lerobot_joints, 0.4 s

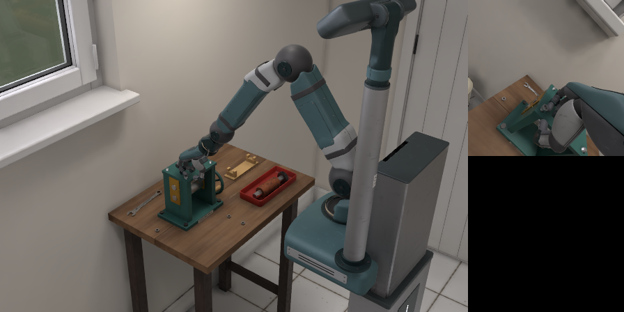R joints -5 28 118 -3 0, 593 61 182, 0 0 -100, 100 9 0, 11, tips 17 29 106, 17 67 109, 6 43 74. Torso joints 658. Base. Camera -555 1240 1266, 54 -66 -52, -77 -64 0
{"j1.pos": -4.9, "j2.pos": 28.0, "j3.pos": 117.9, "j4.pos": -3.0, "j5.pos": 0.0, "grip.pos": 12, "thumb_x.pos": 17.3, "thumb_y.pos": 28.9, "thumb_z.pos": 106.0, "index_x.pos": 17.1, "index_y.pos": 67.1, "index_z.pos": 108.6, "middle_x.pos": 6.2, "middle_y.pos": 43.2, "middle_z.pos": 73.7, "t1.pos": 657.6, "forward.pos": 0.0, "left.pos": 0.0, "turn_left.pos": 0.0}

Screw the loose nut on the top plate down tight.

{"j1.pos": -4.6, "j2.pos": 30.6, "j3.pos": 113.1, "j4.pos": -0.8, "j5.pos": 0.1, "grip.pos": 9, "thumb_x.pos": 17.2, "thumb_y.pos": 29.0, "thumb_z.pos": 106.0, "index_x.pos": 18.1, "index_y.pos": 61.9, "index_z.pos": 107.4, "middle_x.pos": 6.2, "middle_y.pos": 43.2, "middle_z.pos": 73.9, "t1.pos": 657.6, "forward.pos": 0.0, "left.pos": 0.0, "turn_left.pos": 0.0}
